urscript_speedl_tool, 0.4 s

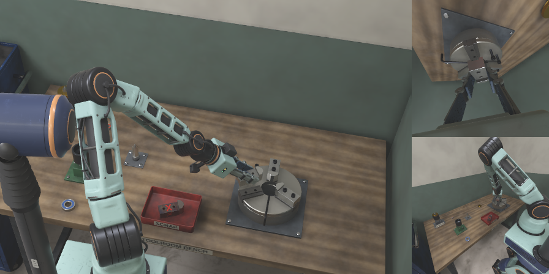R 178 1430 1222, 66 71 24, -34 0 94, 34. Base. Camera 1592, 2 72 69, 100 -3 0

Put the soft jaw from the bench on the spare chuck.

speedl(in_tool([0.002, -0.016, 0.031, 0.03, -0.01, 0.04]), a=5)
rq_move(255)
set_base([0.000, 0.000, 0.000])
